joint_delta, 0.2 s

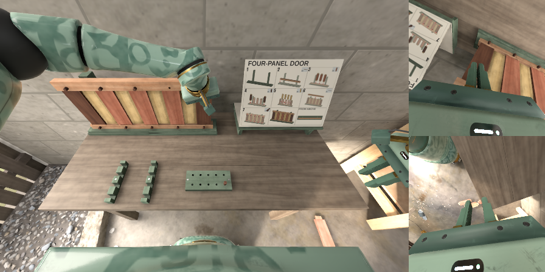R joints 114 104 -104 132 -130 116 -89, 285 -438 248, 0 0 -100, 98 -19 0, 24. L joints 113 13 -113 92 -120 65 -104, 568 -6 268, 46 -18 -87, -7 97 -24, 4. Torso joints 336. Base. Head 0 51. Camera 141 0 606, 62 0 -78, 0 -100 0

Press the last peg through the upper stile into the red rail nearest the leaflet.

R500501501501500500500500 L470495521480579523471511 E499499
